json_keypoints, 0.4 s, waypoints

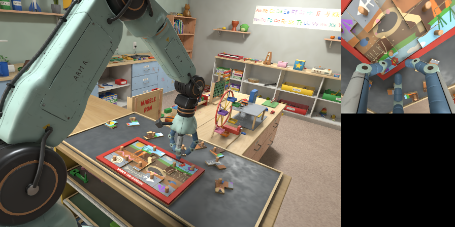R -29 -502 72, 1 1 -100, 37 -93 -1, 35, tips 0 -25 147, 22 13 147, -22 13 146. Base. Camera -388 97 511, 53 -76 -39, -80 -60 8
{"arm": {"points": [-29.7, -503.9, 192.4, -38.8, -476.9, 72.7, -18.8, -527.8, 72.2], "thumb": [0.0, -25.2, 146.9], "index": [21.9, 13.1, 146.5], "middle": [-21.8, 12.7, 146.4]}, "base": [0.0, 0.0, 0.000]}

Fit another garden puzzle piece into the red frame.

{"arm": {"points": [-26.5, -652.5, 194.2, -41.2, -629.5, 74.2, -12.2, -675.9, 74.2], "thumb": [0.0, -25.1, 146.9], "index": [21.7, 13.1, 146.6], "middle": [-22.3, 12.3, 146.4]}, "base": [-0.1, 0.0, 0.000]}
